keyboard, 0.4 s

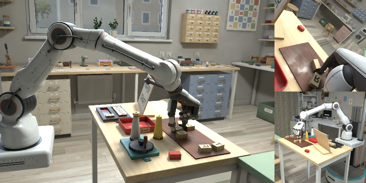R 197 396 986, 0 100 0, 71 0 70, 34, tips 21 28 177, 21 105 178, 9 62 105, -14 57 94, -31 56 85. Camera 435, 1 24 97, 100 -3 0

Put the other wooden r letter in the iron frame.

> f2 w1 x9 thumb 0 6 0 index 0 -7 0
